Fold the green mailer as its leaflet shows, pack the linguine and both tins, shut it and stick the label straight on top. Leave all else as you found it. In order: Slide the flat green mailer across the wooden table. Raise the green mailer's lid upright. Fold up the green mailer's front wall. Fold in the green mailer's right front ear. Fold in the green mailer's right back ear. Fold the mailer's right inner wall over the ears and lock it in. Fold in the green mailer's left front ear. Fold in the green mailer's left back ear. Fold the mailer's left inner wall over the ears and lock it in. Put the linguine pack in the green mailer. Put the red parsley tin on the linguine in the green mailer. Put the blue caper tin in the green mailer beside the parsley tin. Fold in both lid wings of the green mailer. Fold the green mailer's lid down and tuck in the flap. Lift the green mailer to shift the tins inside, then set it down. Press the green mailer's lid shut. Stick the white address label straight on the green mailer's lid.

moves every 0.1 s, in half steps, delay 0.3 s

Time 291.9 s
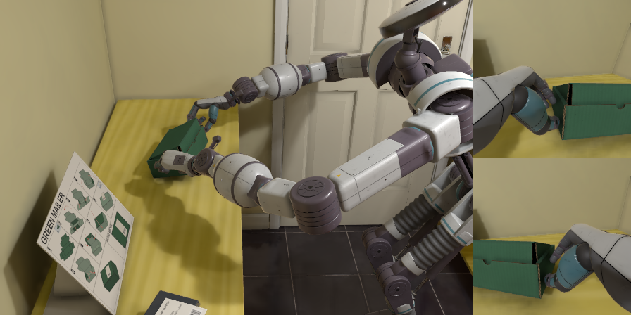C532 R459756719464576446407477529014t519534653i523583655m509554593e604722797 L443756653486574565597523494029t519466653i530417654m506417655e548703528

R495494494496500495500t512499500 Lt512503501
R497496493
hold
Rt512499501
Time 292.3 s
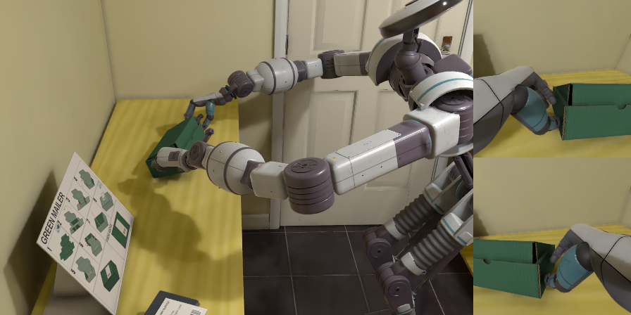C532 R457754720470578445406484529015t520534653i523583655m509554593e601720796 L442754653492577564599516494029t520466653i530417654m506417655e544692531

L503498510t512503500
Rt513499501
Lt512504501
Rt513499500 Lt512504501
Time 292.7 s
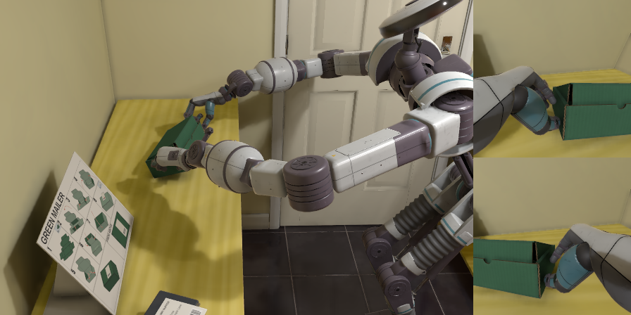C532 R457754720470578445406484529015t520533653i523583655m509554593e601720797 L442754653492577563599516493029t520466653i530417654m506417655e544692530

hold
Rt513499500
Lt512504501
hold
